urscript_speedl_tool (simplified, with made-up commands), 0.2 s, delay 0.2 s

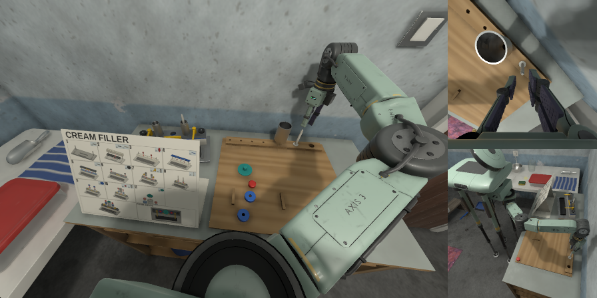R 349 398 529, 0 100 0, 78 0 63, 24. Base. Head 11 47. Camera 1341, 0 73 68, 100 0 0

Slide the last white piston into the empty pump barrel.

speedl(in_tool([-0.001, -0.003, 0.103, 0.00, 0.00, 0.00]), a=5)
rq_move(203)
set_base([0.000, 0.000, 0.00])
set_head([0.00, 0.00])
